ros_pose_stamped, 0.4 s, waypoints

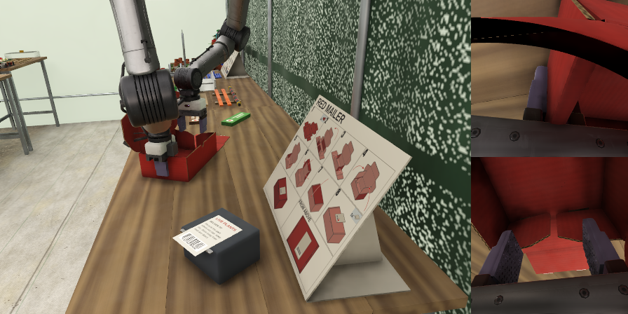R 193 -99 897, -1 1 -100, 94 33 0, 69. L 125 107 829, 0 0 -100, 33 -94 0, 9. Base. Camera -653 741 1277, 57 -72 -39, -80 -60 -4
right_pose: {position: {x: 0.1933, y: -0.0995, z: 0.8965}, orientation: {x: -0.579, y: -0.815, z: 0.000, w: 0.005}}
right_gripper: {position: 0.0690}
left_pose: {position: {x: 0.1251, y: 0.1073, z: 0.8291}, orientation: {x: 0.986, y: 0.167, z: 0.001, w: 0.000}}
left_gripper: {position: 0.0094}
base: {forward: 0.0000, left: 0.0000, turn_left: 0.000}

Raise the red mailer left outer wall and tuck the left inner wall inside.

right_pose: {position: {x: 0.1938, y: -0.0983, z: 0.9043}, orientation: {x: -0.581, y: -0.814, z: 0.000, w: 0.004}}
left_pose: {position: {x: 0.1243, y: 0.1078, z: 0.8198}, orientation: {x: 0.985, y: 0.171, z: -0.001, w: -0.001}}
left_gripper: {position: 0.0000}
base: {forward: 0.0000, left: 0.0000, turn_left: 0.001}
